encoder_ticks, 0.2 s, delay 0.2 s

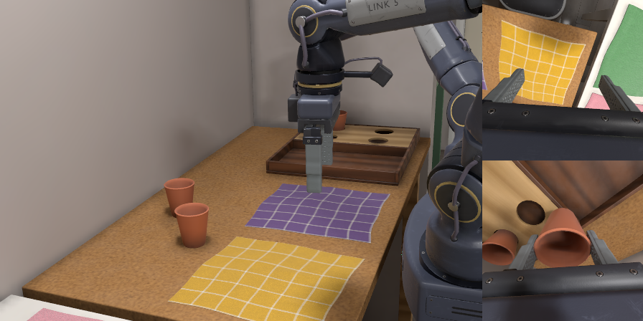R joints 34 37 2 62 -22 60 12, 528 -561 125, 15 -12 -98, 61 79 0, 68. L joints -23 -14 -13 120 -23 79 23, 280 255 246, 0 0 -100, -12 99 0, 110. Torso joints 481. Base. Camera 59 1080 550, 37 -87 -32, -93 -38 -5
2430,2469,2073,2755,1800,2728,2181,68,1782,1890,1903,3409,1788,2946,2314,110,481,0,0,2048

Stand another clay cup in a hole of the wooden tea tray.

2495,2473,2059,2743,1826,2710,2161,58,1782,1891,1903,3409,1788,2945,2313,110,481,0,0,2048
